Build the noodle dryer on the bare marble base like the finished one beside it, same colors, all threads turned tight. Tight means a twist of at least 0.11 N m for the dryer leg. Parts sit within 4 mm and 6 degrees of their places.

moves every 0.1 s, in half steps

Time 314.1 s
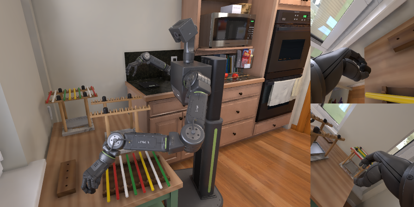C521 R448567598470592476428461443039t512513605i520564606m505565606r492534556l482533550e539572643 L436635379489599489572516568017t512477604i521448606m505447605r492466552l483467547e536594400

L547410617502578499500r500500498l500500498
L547416617502582499500
L547418617502582499500r499500498l500500498
L546422616502584499500
L544424614503584497500
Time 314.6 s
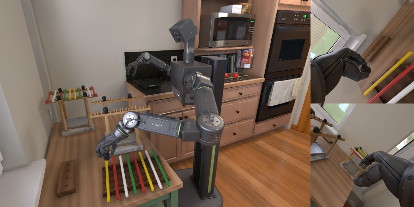C521 R448567598470592476428461443039t512513605i520564606m505565606r492534556l482533550e539572643 L447615407485599497598515511017t512477605i520448606m505448605r492466549l482467544e549578391

L543424613503584497500r500499499l500499499
L543424610503584500500
L545422612503586500500
L544422614503586500500
L544420617503584500500
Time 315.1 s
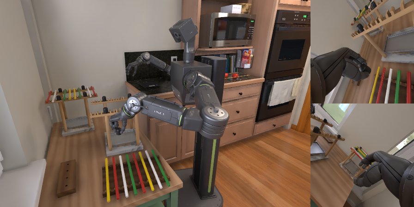C521 R448567598470592476428461443039t512513605i520564606m505565606r492534556l482533550e539572643 L455600429486599505589514457017t512477605i520448606m505448605r492465548l482466543e549572389

L545420622503582500500e431526514
L546420626502580499500t502486496r500499499l500499500e419510513
L548422627502576499500e414486513
L547430623502566499500e412468514
L544444614502554499500e421462515
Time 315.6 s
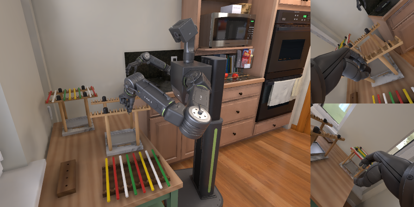C521 R448567598470592476428461443039t512513605i520564606m505565606r492534556l482533550e539572643 L466582458493599513546514412017t512477605i520448606m505447605r492464547l482465543e533572392

L536468592502536499500e444468511
L527490566503520500500e467484510
L517502538e484494506
hold
hold
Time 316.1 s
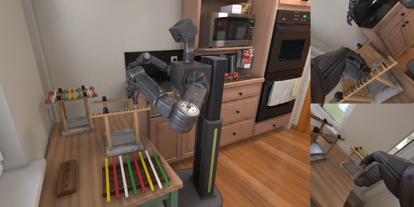C521 R448567598470592476428461443039t512513605i520564606m505565606r492534556l482533550e539572643 L471579472495599514531515406017t512477605i520448606m505447605r492464547l482465543e525568394

hold
hold
L501506502496500498500
L501512502492500496500e490492503
L501522502492500496500e496488501
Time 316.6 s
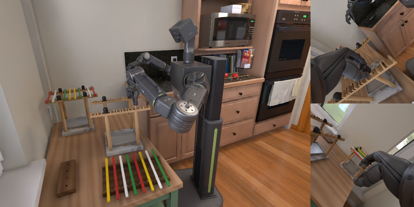C521 R448567598470592476428461443039t512513605i520564606m505565606r492534556l482533550e539572643 L471581472497599512531512406017t512477605i520448606m505447605r492464547l482465543e524568394

L503528500e505490496
L504532499e509504498
L503530497e507508499
L502520499
hold
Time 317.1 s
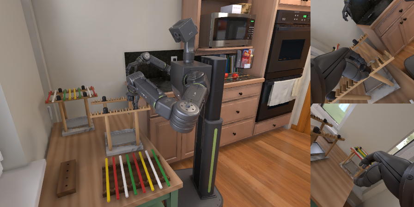C521 R448567598470592476428461443039t512513605i520564606m505565606r492534556l482533550e539572643 L471586472497599510531511406017t512477605i520448606m505447605r492464547l482465543e525568393

hold
hold
Lt501493499i499504499m500502499
L503498500t500499500i500499500m500501500
Lt500501500m500499500
L503496500t500501500i500498500m500498500
